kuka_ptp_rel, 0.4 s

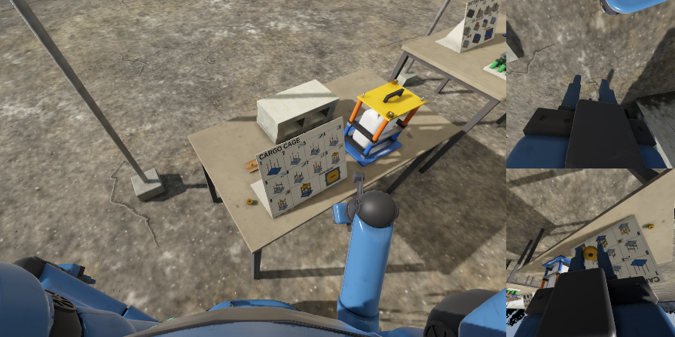R joints 8 -10 143 0 -112 168, 386 -262 277, 36 -6 -93, -4 100 -8, 26. L joints 66 -8 122 0 -112 -153, 200 485 166, 1 3 -100, -100 -5 -1, 36. Torso joints 714. Base. Head 0 54. Camera 102 -1 910, 58 0 -81, 0 -100 0

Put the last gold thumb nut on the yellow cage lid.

R: PTP_REL {A1 0.05, A2 -0.10, A3 0.14, A4 0.03, A5 0.01, A6 -0.03}
R: GRIP(0.0)
L: PTP_REL {A1 0.12, A2 -0.05, A3 0.08, A4 0.04, A5 -0.01, A6 -0.10}
SET_base({forward -7.1, left -63.0, turn_left 1.47})
